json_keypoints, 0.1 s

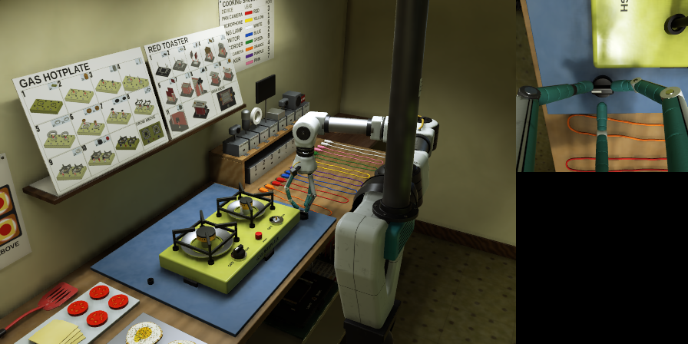R 422 -483 60, 0 0 -100, 86 -51 0, 28, tips 0 -21 200, 18 10 199, -18 10 199. Base. Camera -216 832 914, 48 -76 -44, -85 -53 -1
{"arm": {"points": [422.1, -483.0, 180.5, 401.5, -470.7, 60.5, 443.2, -495.2, 60.5], "thumb": [0.0, -20.7, 199.9], "index": [18.0, 10.3, 199.3], "middle": [-17.6, 10.1, 199.5]}, "base": [0.0, 0.0, 0.000]}

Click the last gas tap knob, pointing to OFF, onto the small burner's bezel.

{"arm": {"points": [423.3, -484.3, 158.9, 402.5, -472.0, 38.9, 444.3, -496.1, 38.9], "thumb": [0.0, -20.8, 199.9], "index": [18.0, 10.1, 199.4], "middle": [-18.2, 10.2, 199.6]}, "base": [0.0, -0.1, 0.000]}
